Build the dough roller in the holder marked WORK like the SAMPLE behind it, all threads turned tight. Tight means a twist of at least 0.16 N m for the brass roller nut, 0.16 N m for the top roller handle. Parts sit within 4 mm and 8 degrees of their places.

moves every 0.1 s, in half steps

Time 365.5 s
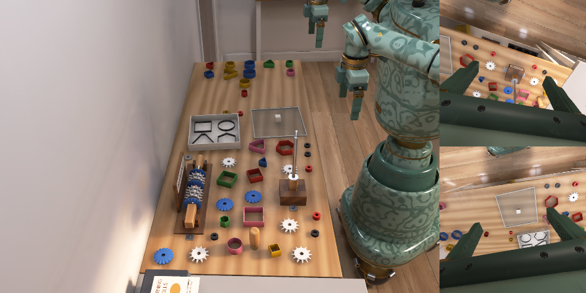C538 R578650589500600501502501400110e595601659 L585661494500600500502500400110e640615448

hold
B500502499
B500507495
B500515491
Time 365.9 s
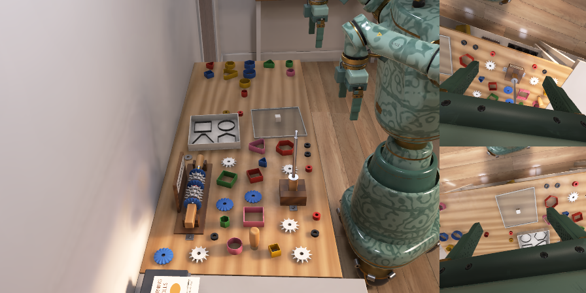C538 R578650588500600501501501400110e596601658 L584661493500600499501499400110e639615447

L500500498 B500523486
R501498496 L501500496 B500529482
B500535477
B500541474
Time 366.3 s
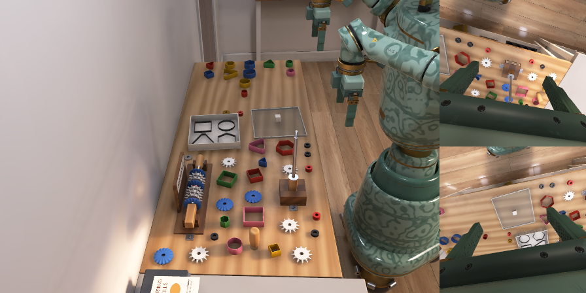C538 R579650581500600501496501400110e600601651 L579661486500600500495500400110e632615438

B500547471
R501500496 B500550469
B500553467
B500555466
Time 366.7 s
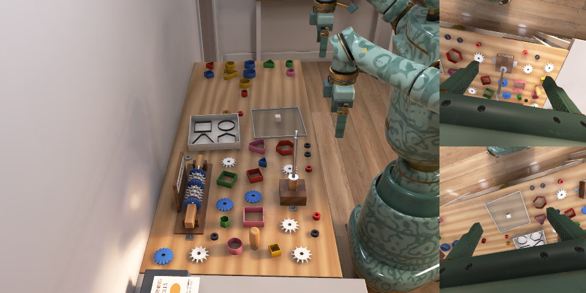C538 R580650568501600501486501401110e607601637 L571661474500600500486500401110e620615422

B501556465
B501555465
B501554465
B500552467
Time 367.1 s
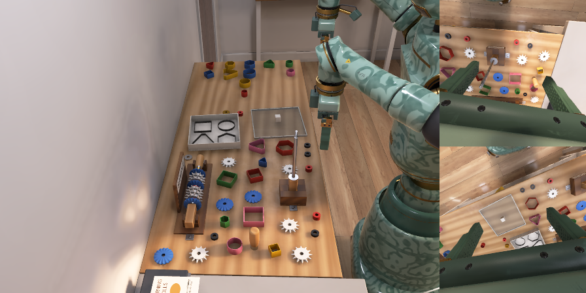C538 R579650555501600501476501403110e613601621 L560661462500600500475500403110e604615405

B500549469
B500545472
B500540475
B500534479
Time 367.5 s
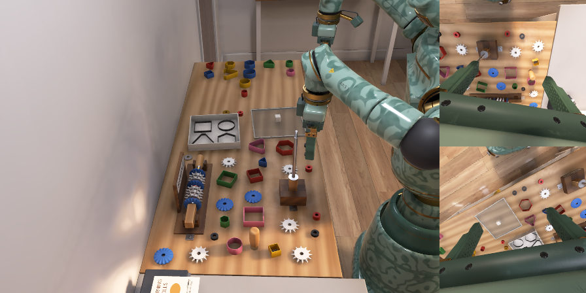C538 R578650545501600501468501405110e617601607 L551661453500600500468500405110e589615393

B500528483
B500521487
B500513492
B500505496
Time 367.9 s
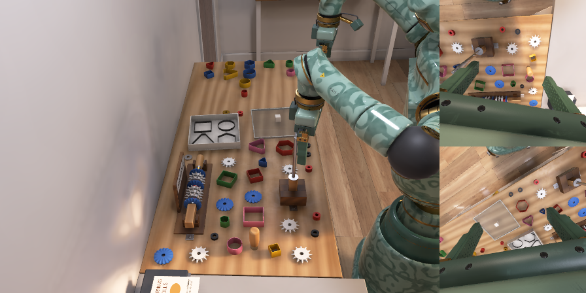C538 R577650540501600501465501406110e618601600 L547661450500600500465500406110e582615388

hold
hold
hold
hold
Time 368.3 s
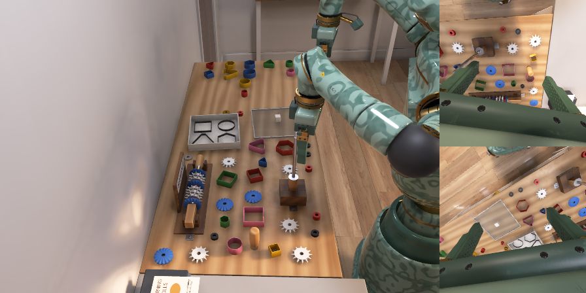C538 R577650541501600501465501406110e619601600 L548661450500600500465500407110e582615388

R500504500 L500504500
R500516502e493518503 L500516502e492524500
R498532502e488536506 L500532502e484550498
R496548501500500498500e484548509 L498548500500500498500e482566498
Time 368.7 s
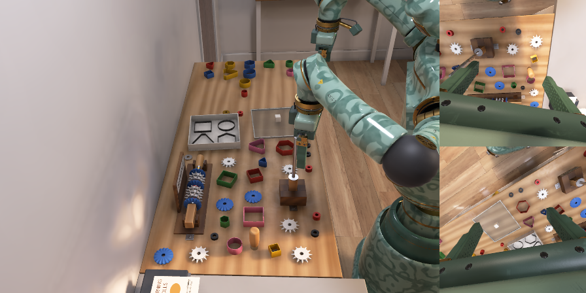C538 R576656541501600501465501406110e617605600 L547666451500600500465500406110e580620387

R498554500e483552511 L498554500e482570496
R502550498e483550511 L500550500e482566498
R502540500e488544509 L502540500e486558499
R502538500e488542509 L502538498e486556499
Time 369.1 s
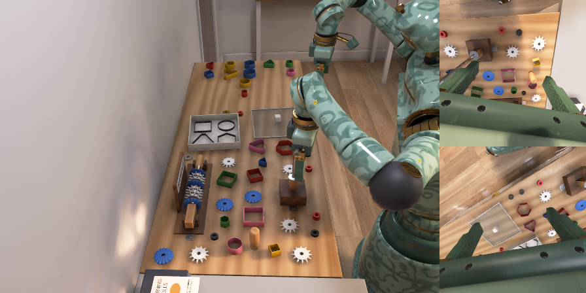C538 R576666541501600501465501406110e614616602 L547676451500600500465500406110e577634387

R502536500e488542509 L502536498e486554499
R504532499e488538508 L502532498e486552499
R504522499e490532506 L504524499e487548501
R504508499500500502500e495520503 L504510499e489536502
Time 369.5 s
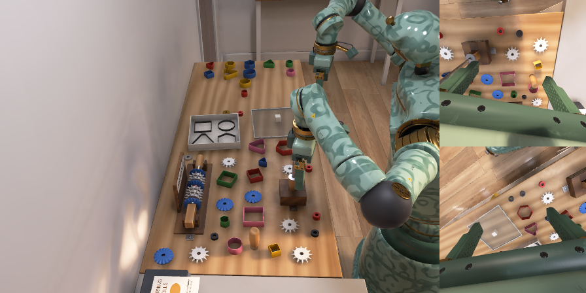C538 R576672541501600501465501406110e611624604 L547683450500600500465500406110e574646386

L502500500500500502500
hold
R504500499
hold
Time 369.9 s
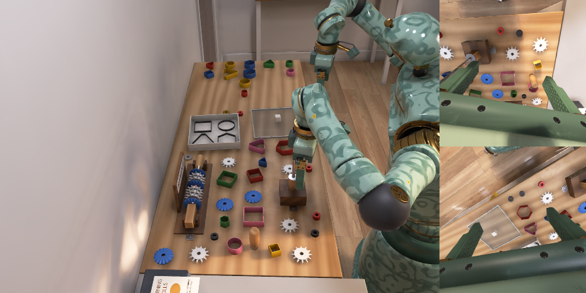C538 R577672541500600501465501406110e611625604 L548682451499600500465500406110e573647386

R500504502500502498460 L498502500500502498460
R505510515500508498460 L484500496498512498500
R511522533498516498460 L465498492498524498500
R515540553497528497468 L441498489499540496500
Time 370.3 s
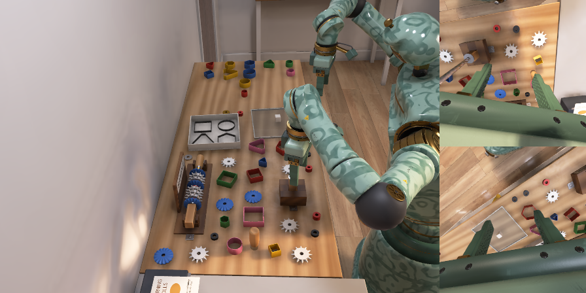C538 R578675546502600500457501410070e612626607 L542682449501600499453500412070e572647387

R519554562495538495500 L423500485497552495500
R520568556494552490500 L410504482495560495500
R518576537491562488500 L402506478493566494500
R508574494485564484500 L402512478491568494500
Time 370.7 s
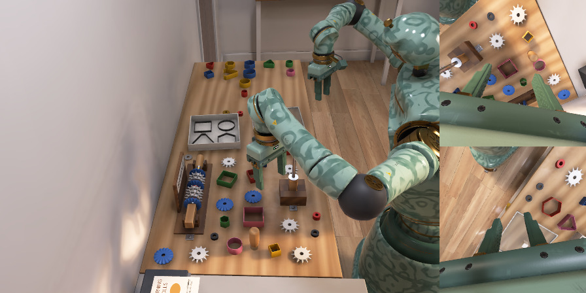C538 R582690555508599492425500433038e618638620 L523683445506600494419501441070e565647394

R497566450483562486500 L404516478489566495500e456500548
R488552415480554487500 L405524476486566497500e460496548
R485538396480544489500 L407528477484566498500e460504548
R482526389481536494500 L411532478482566500500
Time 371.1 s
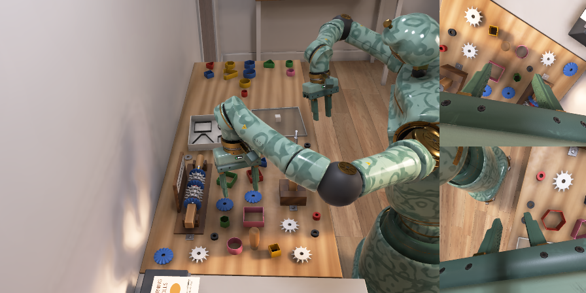C538 R580701537511596475406502465038e608651617 L503689440504598481401501485070e556648404

R481524387480534496500 L411538478479566501500
R479520386480532498500 L413542478478566505500
R479520386480530498500 L414546481477566509500
R479520386480530498500 L414552481477564511500
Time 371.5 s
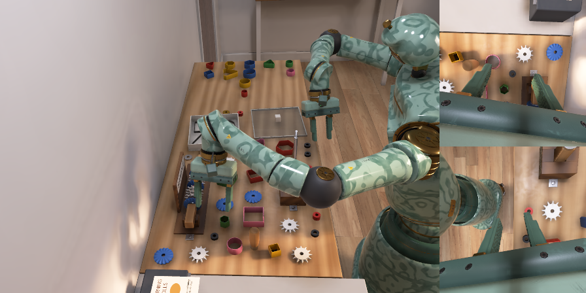C538 R575706514506592461401501488038e596660605 L485698436490594467405501533070e549657412

R479520386480532499500 L416556481477564513500
R477520386479532501500 L418560483478564517500
R477520386479532503500 L419560486479564522500
R474520388481532504500 L419560488480564524500
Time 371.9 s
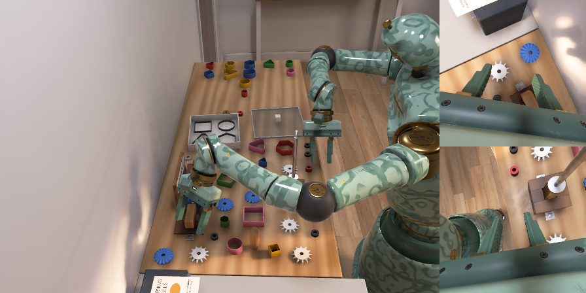C538 R570711490495585448401501511038e588669591 L468711432464585463430501571070e547670414

R474520388481532504500 L418560490482564527500
R476520390480530506500 L426554491486558527500
R475522394482532508500 L435546496490552524500
R478532409482532508500 L449534497494540519500
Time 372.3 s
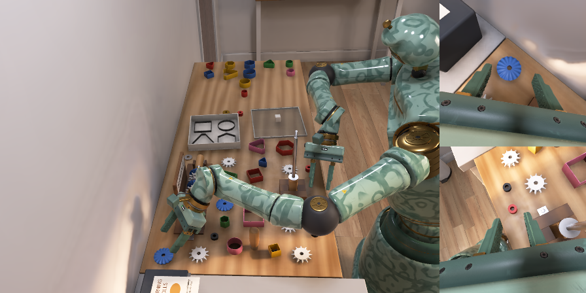C538 R565716467480578441406501534038e584677574 L453723430439575475463501593070e550678411

R482544426484530509500 L466522496496528516500
R487546456486524509500 L482510500500516510500
R494538480490516508500
R499522496495508505500
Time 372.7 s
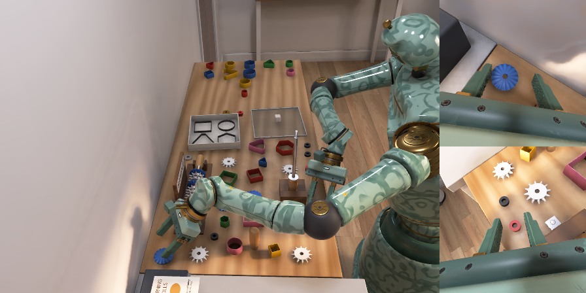C538 R563725459467571438412501548038e585687566 L449725430433571480472500596070e551680410

hold
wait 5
L502498500
hold
hold
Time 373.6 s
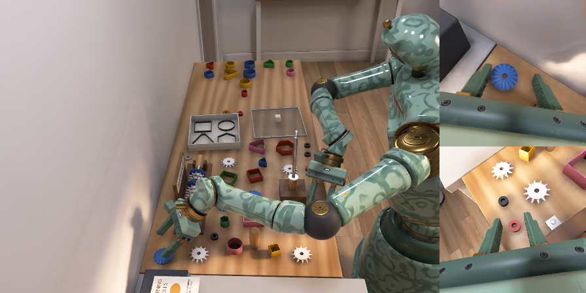C538 R562725459466571438412501548038e585688566 L449725430433571480472500596070e551680409

R502514492 L499510485
R502530484 L496522474
R501536486 L497534479500500502500
R501534496502502500500 L498536491
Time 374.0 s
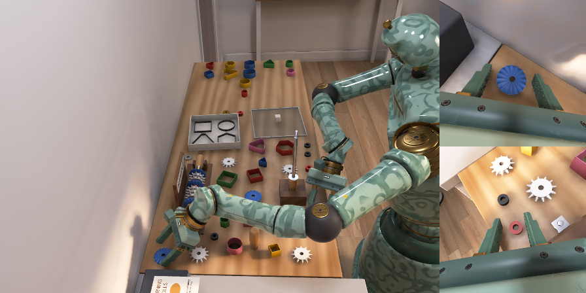C538 R562731457466571438412500548038e586692564 L449731426432571480472500596070e552682409

R502524502 L500526498
R502512502 L502512500
R502506500 L502506500
R502504500 L502504500
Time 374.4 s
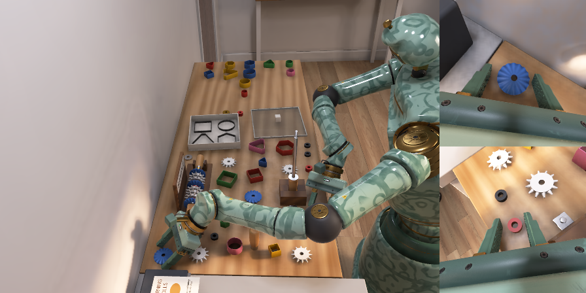C538 R563734457466571438413500549038e587694563 L448733426432570480472501596070e552683410

hold
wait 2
R500504500500500500462 L502504500502500498460
L502504500502500498460
L501504506502500498460
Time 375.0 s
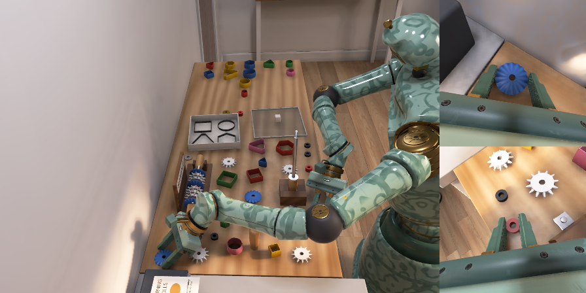C538 R563734457465570438413500549021e587694564 L449733426432570480472501596054e552683409

L499506504502500498490
L499504504502500500490
L500504502502500500490
hold
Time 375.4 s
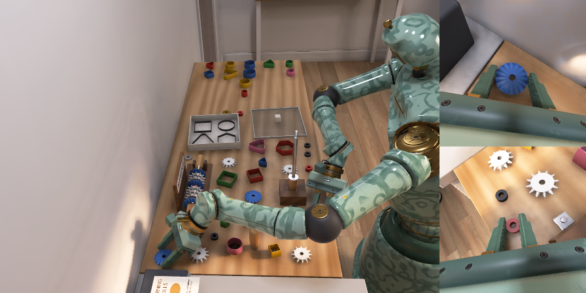C538 R563734457466570438413500549021e587694564 L449733426432570479472501596054e552684410

hold
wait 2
R500486500 L499486504
R499466504 L503466507502502498500
R500440516 L512440519500508498500
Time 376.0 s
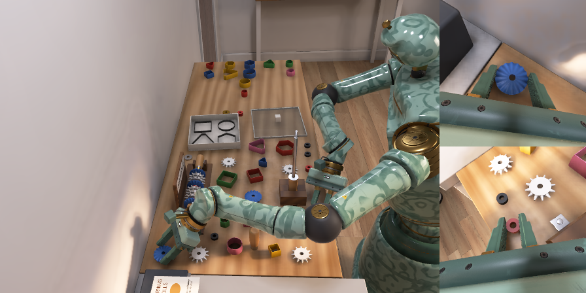C538 R562729458466571438413500549021e586692564 L449729427432571481473500596054e552682409

R502426535500504500500 L526430539500516498500e511468478
R503424558500508500500 L542434561500526498500e514468473
R504430575500508500500 L553444576500532498500
R504434583500508500500 L559452583501534496500
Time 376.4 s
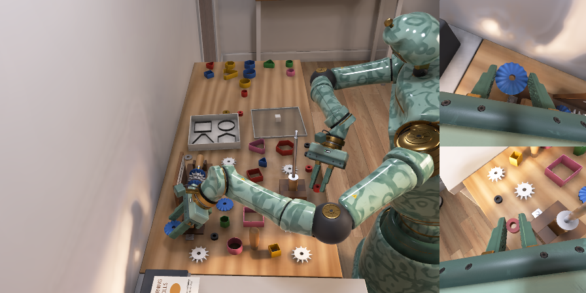C538 R563714471463571440415500553021e585682574 L458716440431572494492500600054e555677403

R501434586500510500500 L561452586501534496500
R503434587500510498500 L565452583499536496500
R504436589500510498500 L568452581499536496500
R502440591502510500500 L568454579501536496500
